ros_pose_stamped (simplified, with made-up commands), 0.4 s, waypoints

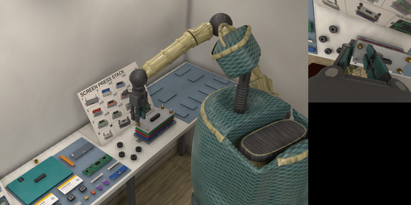R 578 140 129, 0 3 -100, 30 -95 -3, 33. Base. Camera -717 855 1306, 68 -43 -59, -52 -85 1
pose: {position: {x: 0.5779, y: 0.1395, z: 0.1285}, orientation: {x: -0.989, y: -0.150, z: -0.001, w: 0.014}}
gripper: {position: 0.0326}
base: {forward: 0.0000, left: 0.0000, turn_left: 0.000}

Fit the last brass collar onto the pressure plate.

pose: {position: {x: 0.5782, y: 0.1393, z: 0.1377}, orientation: {x: -0.989, y: -0.150, z: -0.001, w: 0.014}}
